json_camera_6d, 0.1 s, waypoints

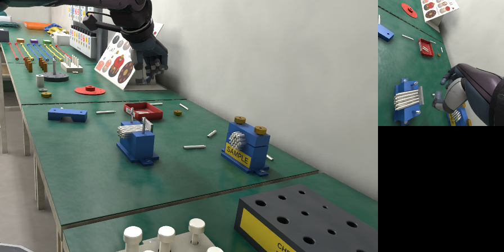R -92 -90 708, 4 96 28, 27 -28 92, 9, tips 15 24 91, 15 55 92, 6 37 63, -8 34 55, -18 33 49. Base. Camera 312, 11 -94 -32
{"arm": {"position": [-0.092, -0.090, 0.708], "rotation": [-0.962, -0.041, 0.271, 0.272, -0.279, 0.921], "gripper": 0.009, "thumb": [0.015, 0.024, 0.091], "index": [0.015, 0.055, 0.092], "middle": [0.006, 0.037, 0.063], "ring": [-0.008, 0.034, 0.055], "little": [-0.018, 0.033, 0.049]}, "base": [0.000, 0.000, 0.000]}

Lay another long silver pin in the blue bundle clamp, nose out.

{"arm": {"position": [-0.064, -0.097, 0.714], "rotation": [-0.807, -0.170, 0.565, 0.590, -0.200, 0.782], "gripper": 0.009, "thumb": [0.015, 0.024, 0.091], "index": [0.015, 0.055, 0.092], "middle": [0.006, 0.037, 0.063], "ring": [-0.008, 0.034, 0.055], "little": [-0.018, 0.033, 0.049]}, "base": [0.000, 0.000, 0.000]}
